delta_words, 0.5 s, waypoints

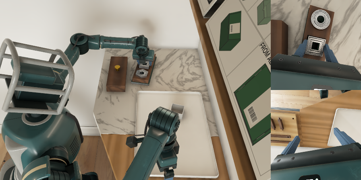R 75 739 501, 0 100 0, -27 0 96, 110. L 56 934 1329, 11 87 48, 98 -1 -21, 53. Base. Camera 986, 0 65 76, 100 0 0

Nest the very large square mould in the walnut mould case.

L left 1 down 3 tipaway 0 open 15
